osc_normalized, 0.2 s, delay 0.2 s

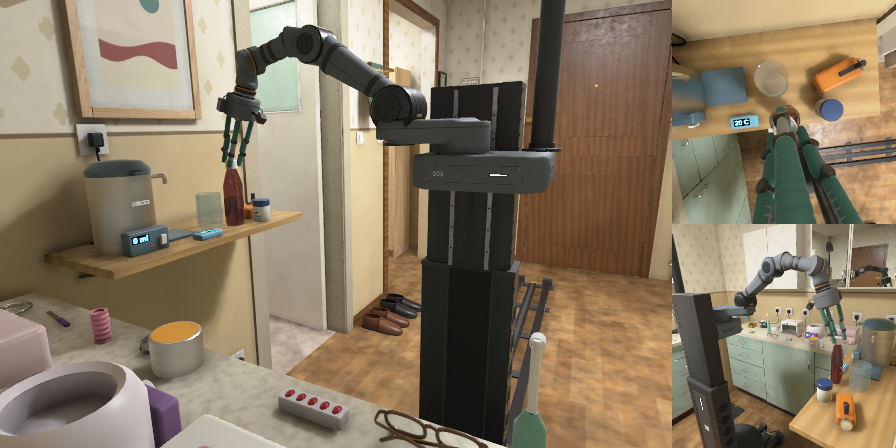R 132 -684 296, 4 -32 -95, -81 -56 16, 36. Camera 1109 259 378, -84 -49 -22, -50 87 -2

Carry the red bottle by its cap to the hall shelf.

[-0.004, 0.002, -0.031, 0.000, 0.000, 0.000, 0.68]
